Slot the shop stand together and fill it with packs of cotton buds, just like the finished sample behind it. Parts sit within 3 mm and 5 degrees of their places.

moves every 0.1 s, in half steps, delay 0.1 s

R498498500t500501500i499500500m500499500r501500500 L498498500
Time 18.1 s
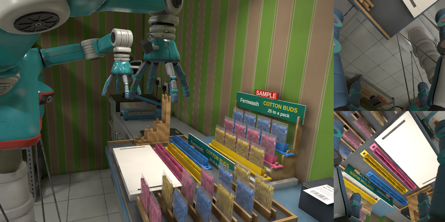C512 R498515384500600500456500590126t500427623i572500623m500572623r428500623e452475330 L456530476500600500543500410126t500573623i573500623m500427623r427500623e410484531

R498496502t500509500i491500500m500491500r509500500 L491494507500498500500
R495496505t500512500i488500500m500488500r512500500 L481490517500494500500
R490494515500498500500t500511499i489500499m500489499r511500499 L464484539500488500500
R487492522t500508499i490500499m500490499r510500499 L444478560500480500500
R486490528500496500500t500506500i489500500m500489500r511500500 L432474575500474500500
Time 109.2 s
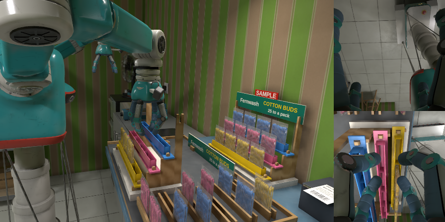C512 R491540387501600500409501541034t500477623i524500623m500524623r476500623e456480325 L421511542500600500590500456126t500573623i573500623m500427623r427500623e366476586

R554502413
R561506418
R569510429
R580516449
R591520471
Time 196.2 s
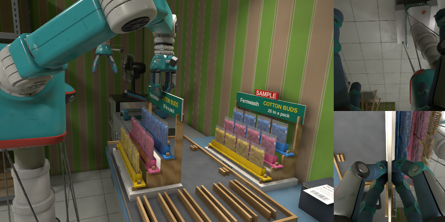C512 R498523430500600499409500541004t500492623i509500623m500509623r492500623e481470360 L421511542500600500590500456126t500573623i573500623m500427623r427500623e366476586

R498502498
hold
R498498500
hold
Rt500510495i485499492m501487493r514499492
R500500500t500504498i494500497m500494497r506500497
R500502500t500499500i501500500m500501500r499500500
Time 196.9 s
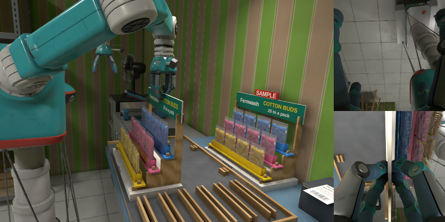C512 R498524430500600499409500541004t500492623i509500623m500510623r492500623e481470360 L421511542500600500590500456126t500573623i573500623m500427623r427500623e366476586

Rt500498500i502500500m500502500r498500500
Rt500497500i503500500m500503500r497500500
Rt500496500i503500500m500504500r496500500
Rt500489499i510500499m500511499r489500499
Rt500482499i518500499m500518499r481500499
R498494500t500477500i524500500m500524500r476500500
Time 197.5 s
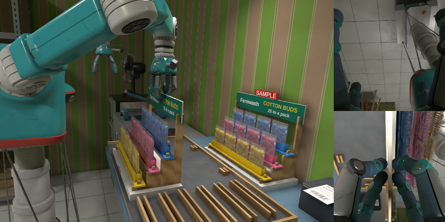C512 R499524430500600499409500541016t500485623i514500623m500515623r486500623e481471360 L421511542500600500590500456126t500573623i573500623m500427623r427500623e366476586

R498480500t500475500i527500500m500527500r473500500
R498462498t500474500i528500500m500528500r472500500
R497452477t500480500i522500500m500521500r478500500
R495450453
R493470426
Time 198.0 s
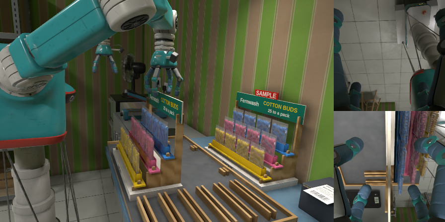C512 R498518429500600499409500541089t500448623i551500624m500551623r450500624e480469359 L421511542500600500590500456126t500573623i573500623m500427623r427500623e366476586

R492496406
R489508395t500499500
R489510395
R491510398
R491510398500500498500
